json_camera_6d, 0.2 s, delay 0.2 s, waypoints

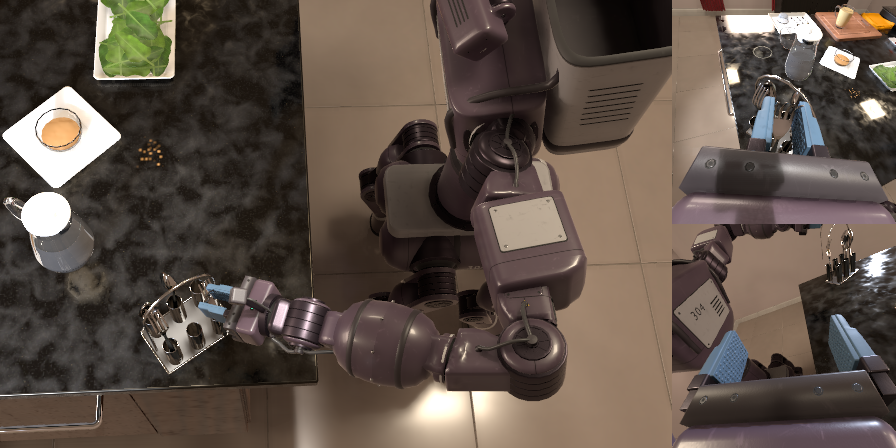R -69 -508 1698, 8 94 -33, -99 12 11, 94. L -203 128 1419, -91 -17 38, 34 -84 43, 23. Camera 2514, 6 -40 -91
{"right": {"position": [-0.069, -0.508, 1.698], "rotation": [-0.143, -0.316, -0.938, -0.986, 0.124, 0.109], "gripper": 0.094}, "left": {"position": [-0.203, 0.128, 1.419], "rotation": [-0.243, -0.515, -0.822, 0.336, -0.840, 0.427], "gripper": 0.023}}

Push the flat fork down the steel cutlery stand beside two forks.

{"right": {"position": [-0.069, -0.508, 1.698], "rotation": [-0.143, -0.316, -0.938, -0.986, 0.124, 0.109], "gripper": 0.094}, "left": {"position": [-0.227, 0.136, 1.419], "rotation": [-0.112, -0.396, -0.912, 0.265, -0.896, 0.356], "gripper": 0.000}}
